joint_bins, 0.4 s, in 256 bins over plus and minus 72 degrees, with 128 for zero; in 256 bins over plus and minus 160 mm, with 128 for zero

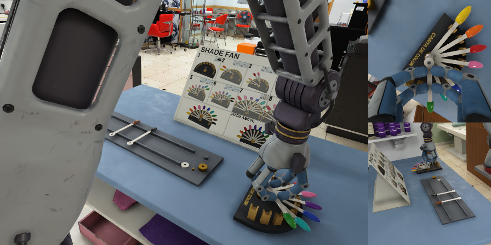R joints 24 20 119 0 41 25, 717 -188 56, 0 0 -100, 65 -76 0, 4, tips 18 -10 129, 18 10 130, -18 10 130, -18 -9 130. Torso joints 361. Base. Camera 267 -215 437, 76 45 -48, 54 -84 6

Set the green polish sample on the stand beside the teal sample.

128 129 129 128 126 128 0 128 128 128 128 128 128 128 128 128 128 128 128 128 128 128 128
